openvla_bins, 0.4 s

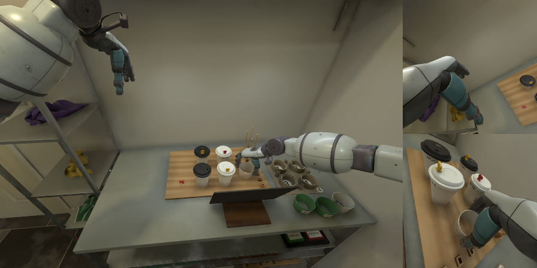R 256 194 902, 1 81 59, -74 -39 55, 75, tips 21 10 154, 34 105 155, 9 105 155. L -277 -185 577, 0 81 58, 12 58 -81, 119, tips 22 14 152, 30 -130 154, 6 -130 154. Base. Camera 748, 0 -81 -58

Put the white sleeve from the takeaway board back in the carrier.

175 118 105 128 128 128 125 128 125 128 128 129 128 128 128 128 128 128 128 128 128 128 255 128 128 128 128 128 128 128 128 128 128 128 128
